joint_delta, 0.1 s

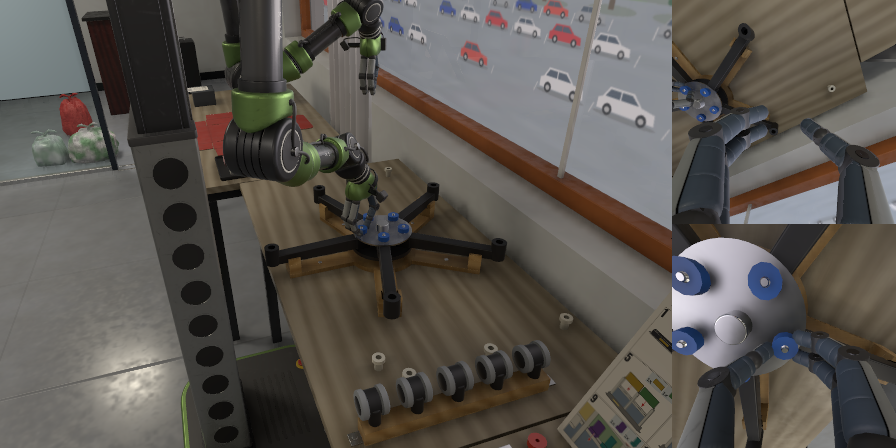R joints -50 -17 91 -24 -39 -142, 305 -1 95, 0 0 -100, -90 -44 0, 18, tips 0 -18 145, 12 18 146, -12 15 146. L joints 4 -4 125 -30 -92 -138, 450 298 361, 0 0 -100, 58 81 0, 36, tips 0 27 145, 12 -25 146, -12 -26 146. Torso joints 797. Base. Camera -85 -1026 740, 26 83 -50, 95 -32 -3

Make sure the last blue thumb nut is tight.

R476508495420440650485t500521491i500486495m500487495 L500499501500500500500t500500500i500500500m500500500 B500500500
